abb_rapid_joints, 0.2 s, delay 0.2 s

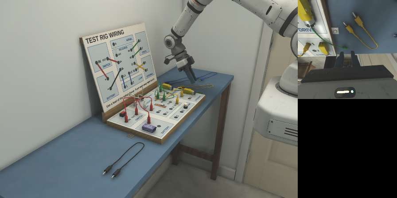R joints 20 60 83 -15 67 -17, 528 -225 891, -52 -7 -85, 13 -99 0, 22. Torso joints 613. Base. Camera 91 908 1346, 48 -77 -43, -85 -53 0
MoveAbsJ [19.7,59.9,82.6,-15.3,67.1,-17.3], vmax, fine, tool0;
g_MoveTo 22.2;
Set_torso [612.7];
Set_base [0.0,0.0,0.0];

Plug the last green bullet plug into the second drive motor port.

MoveAbsJ [18.1,58.4,87.3,-20.0,62.5,-21.6], vmax, fine, tool0;
Set_base [0.2,0.0,0.0];
